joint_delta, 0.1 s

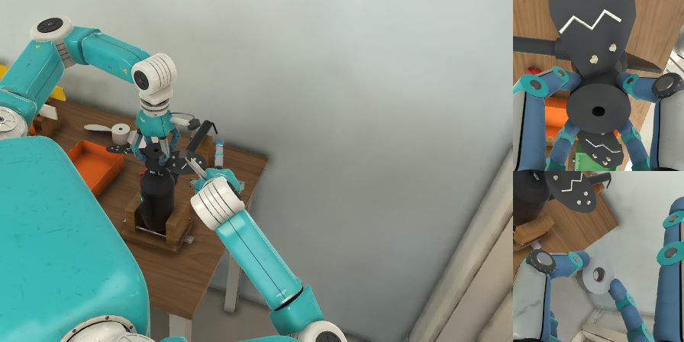R joints 64 27 -44 129 -135 80 -50, 395 49 1105, 46 69 -56, 83 -56 0, 27, tips 0 -20 122, 81 0 120, 0 21 122, -81 0 120. L joints 75 69 -55 127 -79 98 -18, 357 247 1048, 0 1 -100, -3 -100 -1, 46, tips 0 30 122, 30 0 122, 0 -30 122, -30 0 122. Torso joints 459. Base. Camera -68 -611 1877, 48 56 -67, 81 -57 10

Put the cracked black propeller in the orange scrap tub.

R500500500500500500500485t500516492i505500497m500476487r495500497 L543511522482554533556485t500482493i475500489m500524489r526500489 B500500500
